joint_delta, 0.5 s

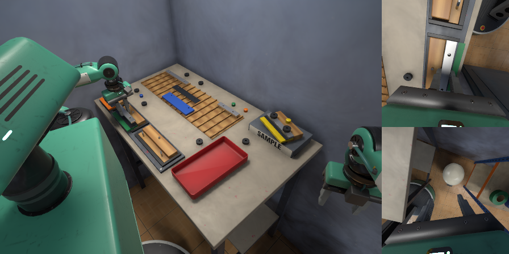R joints 108 34 -105 96 -76 85 15, 604 -151 120, 0 -1 -100, 70 -71 1, 61. L joints 90 131 -87 136 92 -92 -70, 195 556 65, 0 0 -100, -96 -26 0, 21. Torso joints 552. Base. Camera 216 -269 652, 23 69 -68, 92 -39 -9

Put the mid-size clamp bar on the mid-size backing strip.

L497501484500488515499491 B500500500
